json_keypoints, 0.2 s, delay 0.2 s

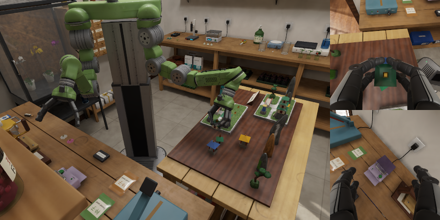R 587 -162 301, 69 -13 -71, 20 -91 36, 126, tips 18 -74 147, 18 74 147, -18 74 147, -18 -74 147. L 456 523 167, 46 -39 -80, -66 -75 -1, 2, tips 18 10 144, 18 -8 143, -18 -20 147, -18 22 147. Base. Camera 1271 336 793, -83 -6 -55, -4 100 -5
{"right": {"points": [504.0, -146.4, 385.8, 572.8, -95.0, 274.6, 601.6, -228.4, 326.8], "thumb": [18.4, -73.9, 146.7], "index": [18.4, 73.7, 146.7], "middle": [-18.4, 73.7, 146.7], "ring": [-18.4, -73.7, 146.7]}, "left": {"points": [401.0, 569.7, 262.8, 449.0, 514.4, 167.2, 463.3, 530.7, 167.4], "thumb": [18.5, 9.8, 143.8], "index": [18.4, -7.9, 142.7], "middle": [-18.4, -19.7, 146.7], "ring": [-18.4, 22.3, 146.8]}, "base": [0.0, 0.0, 0.000]}

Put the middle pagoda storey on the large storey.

{"right": {"points": [503.9, -146.7, 385.6, 572.7, -95.4, 274.3, 601.5, -228.8, 326.5], "index": [18.4, 73.6, 146.7], "middle": [-18.4, 73.6, 146.7], "ring": [-18.4, -73.6, 146.7]}, "left": {"points": [310.6, 617.2, 270.2, 362.1, 565.6, 174.3, 374.8, 582.5, 174.4], "thumb": [18.5, 9.6, 143.7], "index": [18.4, -7.6, 142.5], "middle": [-18.4, -6.4, 142.4], "ring": [-18.4, 8.6, 142.3]}}
